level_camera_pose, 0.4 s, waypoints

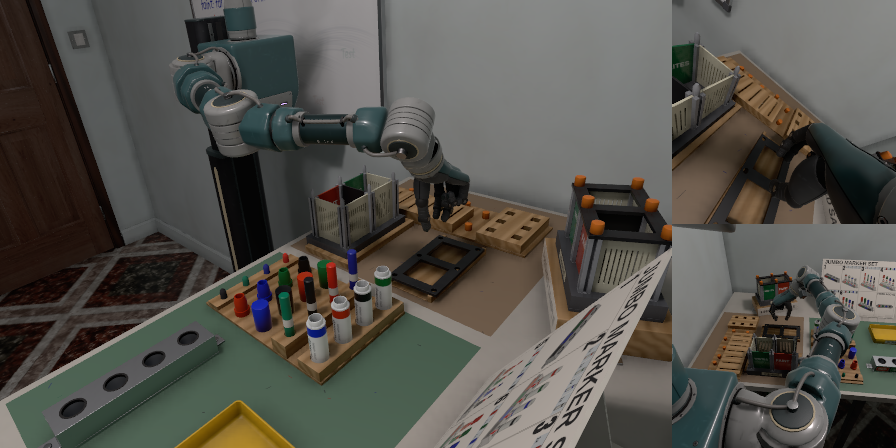R 150 382 728, 0 100 0, 67 0 75, 33, tips 15 23 125, 24 71 126, 7 71 125, -10 41 66, -21 39 59. Base. Camera 490, -4 46 89, 100 8 0
R537596432500600500567500575033t500500500i500500500m500500500r500500500l500500500 B500500500

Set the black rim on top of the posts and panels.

R537607432501600500567500574032i500499500r500500499
